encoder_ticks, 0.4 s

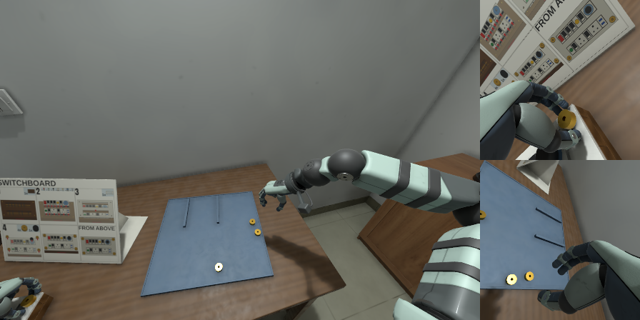R joints 136 65 58 122 52 -14 -72, 444 -214 971, -1 0 -100, 70 71 0, 35, tips 13 15 104, 20 63 105, 5 63 105, -9 34 56. L joints 129 103 57 103 60 7 -91, 409 504 844, -1 0 -100, -100 -1 1, 32, tips 12 -17 105, 20 -61 105, 5 -61 105, -9 -34 55. Torso joints 661. Base. Camera 136 -21 1411, 78 -21 -58, -26 -97 0
3599,2790,2711,3431,2645,1891,1223,35,13,15,104,20,63,105,5,63,105,-9,34,56,3515,3214,2698,3223,2733,2133,1018,32,12,-17,105,20,-61,105,5,-61,105,-9,-34,55,661,0,0,2048

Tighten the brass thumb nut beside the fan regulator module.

3599,2790,2711,3430,2645,1891,1223,35,13,15,104,20,63,106,5,63,106,-9,34,55,3495,3082,2648,3325,2878,2429,1722,23,12,-22,105,20,-58,105,5,-57,105,-9,-34,56,661,0,0,2048
